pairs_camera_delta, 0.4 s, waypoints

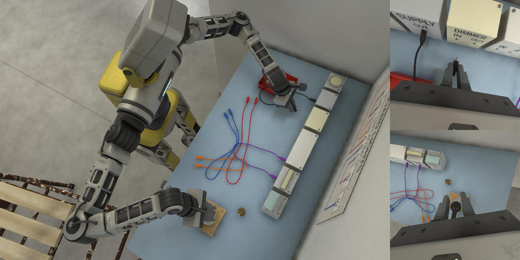R 54 274 979, 57 37 73, -12 92 -37, 27. L 430 -97 1311, 52 55 65, -52 81 -27, 11. Base. Camera 1274, -14 -39 -91

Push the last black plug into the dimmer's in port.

L: position x=+14 y=-1 z=+4 rotation rx=+0.1 ry=+0.1 rz=-0.1 grip=-11 | base forward=+0 left=+0 turn_left=+0.0
